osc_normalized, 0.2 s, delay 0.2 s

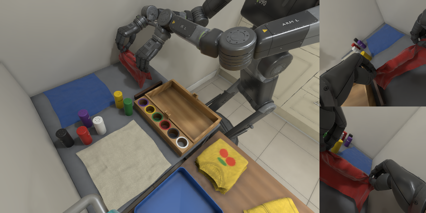R 588 -255 116, 37 16 -92, 84 35 40, 0, tips 18 47 121, 21 60 126, 3 53 124, -13 50 122, -27 52 109. L 522 -99 119, 3 -2 -100, -93 -37 -2, 0, tips 17 -46 121, 18 -59 126, 4 -53 123, -13 -51 122, -27 -53 109. Base. Camera 675 500 608, -25 -57 -78, -95 30 8

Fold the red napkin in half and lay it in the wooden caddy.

[-0.021, 0.023, 0.089, 0.000, 0.000, 0.000, 1.00, 0.000, 0.000, 0.000, 0.000, 0.000, 0.000, 0.000, 0.000, 0.000, 0.000, 0.000, 0.000, 0.000, 0.000, 0.000, -0.020, 0.024, 0.086, 0.000, 0.000, 0.000, 1.00, 0.000, 0.000, 0.000, 0.000, 0.000, 0.000, 0.000, 0.000, 0.000, 0.000, 0.000, 0.000, 0.000, 0.000, 0.000, 0.000, 0.000, 0.000]
